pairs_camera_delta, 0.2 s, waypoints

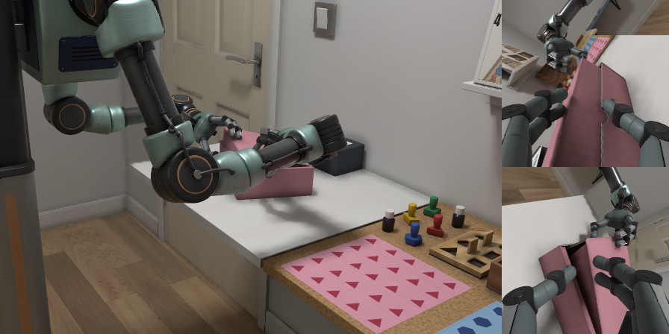R 22 -25 1339, -55 16 82, 20 -93 31, 21, tips 0 -20 144, 12 17 146, -12 19 146. L -58 -56 1460, 60 45 -66, -52 85 10, 44, tips 0 31 145, 12 -29 146, -12 -31 147. Base. Camera 561, 3 -94 -35

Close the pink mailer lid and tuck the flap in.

R: position x=+2 y=-2 z=-12 rotation rx=+0.0 ry=-0.1 rz=+0.1 grip=+7 thumb thumb_x=+0 thumb_y=-3 thumb_z=+1 index index_x=+0 index_y=+4 index_z=+1 middle middle_x=+0 middle_y=+4 middle_z=+1 | L: position x=-4 y=+17 z=+6 rotation rx=+0.0 ry=-0.1 rz=+0.1 grip=-1 thumb thumb_x=+0 thumb_y=+0 thumb_z=+0 index index_x=+0 index_y=+0 index_z=+0 middle middle_x=+0 middle_y=+2 middle_z=+0 | base forward=+0 left=+0 turn_left=+0.0
